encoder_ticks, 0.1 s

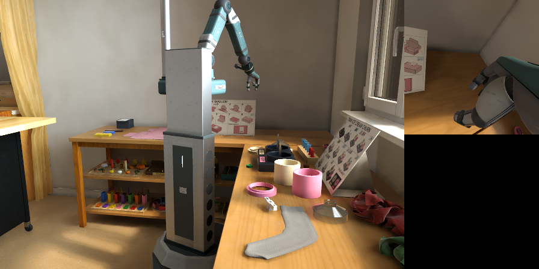R joints 11 21 129 -10 19, 554 -73 1121, 12 17 -98, 90 -44 4, 30, tips 15 15 124, 15 78 125, 6 43 74. Torso joints 815. Base. Camera -1465 -986 1224, 82 54 -19, 55 -84 -1
2177,2282,3513,1935,2259,30,15,15,124,15,78,125,6,43,74,815,0,0,2048

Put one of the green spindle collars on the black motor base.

2250,2299,3538,1892,2275,31,15,15,124,15,78,125,6,43,74,815,0,0,2048
